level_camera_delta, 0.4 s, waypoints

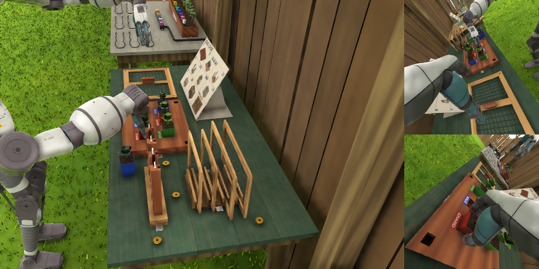R -220 868 1253, 23 97 5, -20 0 98, 66, tips 21 15 153, 34 101 155, 9 101 154. L -301 663 1808, 0 100 0, -36 0 93, 119, tips 22 14 152, 30 -130 154, 6 -130 154. Base. Camera 939, 2 58 82, 100 -3 0

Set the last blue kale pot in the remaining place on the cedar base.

R500462500500500500505t500497500i500503500m500503500 L500500500 B500500500
